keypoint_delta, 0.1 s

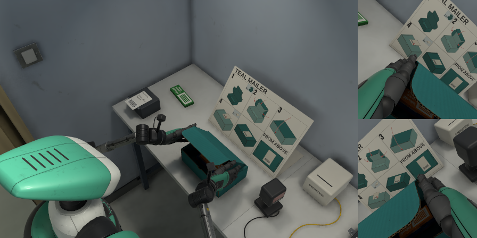R 82 1032 676, -24 41 88, 94 32 10, 27, tips 56 105 72, 27 144 95, 4 149 107, -17 144 99, -40 121 87. L 18 1029 764, 81 40 -42, -31 -32 -90, 27, tips 57 -106 71, 27 -142 98, 4 -152 102, -18 -142 100, -40 -123 85. Base. Camera 2030, -3 75 66, 100 5 0

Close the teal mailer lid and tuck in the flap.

R496509494476549459485546469t498497506i500499501m500503496r500501499l499502497 L493509498455549486466546493t498503506i500498499m500499501r501498498 B500500500
